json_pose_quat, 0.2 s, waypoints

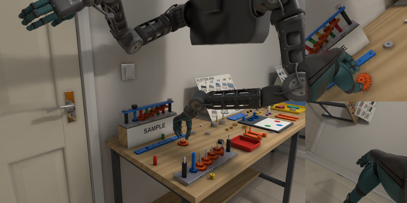R 744 -135 534, 53 -72 -44, 75 64 -15, 96, tips 15 -12 123, 21 106 124, 4 106 125, -13 107 122. L 193 -73 46, 0 0 -100, 7 100 0, 33, tips 15 -23 124, 24 -71 126, 6 -71 126, -10 -40 66. Base. Camera 923 579 451, -62 -75 -23, -77 64 -2
{"right": {"position": [0.744, -0.135, 0.534], "rotation": [0.449, 0.320, 0.787, -0.278], "gripper": 0.096, "thumb": [0.015, -0.012, 0.123], "index": [0.021, 0.106, 0.124], "middle": [0.004, 0.106, 0.125], "ring": [-0.013, 0.107, 0.122]}, "left": {"position": [0.193, -0.073, 0.046], "rotation": [0.002, -0.033, -0.999, 0.002], "gripper": 0.033, "thumb": [0.015, -0.023, 0.124], "index": [0.024, -0.071, 0.126], "middle": [0.006, -0.071, 0.126], "ring": [-0.010, -0.040, 0.066]}, "base": [0.000, 0.000, 0.000]}

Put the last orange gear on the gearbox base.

{"right": {"position": [0.745, -0.135, 0.534]}, "left": {"position": [0.194, -0.073, 0.041], "rotation": [0.000, -0.034, -0.999, 0.003]}}
